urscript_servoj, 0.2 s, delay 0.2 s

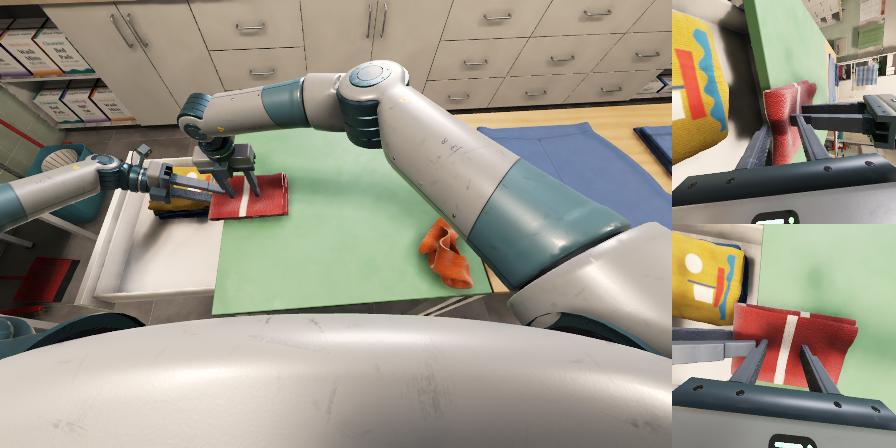R joints 79 -21 -105 60 -94 75 -102, 530 263 849, 0 0 -100, 8 -100 0, 60. L joints 47 65 -79 81 -30 59 -21, 527 335 840, 6 -88 -47, 3 -46 88, 46. Torso joints 763. Base. Head 0 63. Camera 118 4 1467, 45 0 -89, 0 -100 0
servoj([1.3826, -0.3606, -1.8317, 1.0512, -1.6365, 1.3133, -1.7731]) # right
rq_move(136) # right
servoj([0.8216, 1.1424, -1.3781, 1.4130, -0.5252, 1.0300, -0.3643]) # left
rq_move(163) # left
set_torso([0.763])
set_base([0.000, 0.000, 0.0000])
set_head([-0.0007, 1.1012])

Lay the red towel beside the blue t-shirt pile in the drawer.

servoj([1.3810, -0.3594, -1.8325, 1.0512, -1.6369, 1.3116, -1.7730]) # right
servoj([0.8211, 1.1415, -1.3778, 1.4114, -0.5243, 1.0314, -0.3645]) # left
rq_move(183) # left
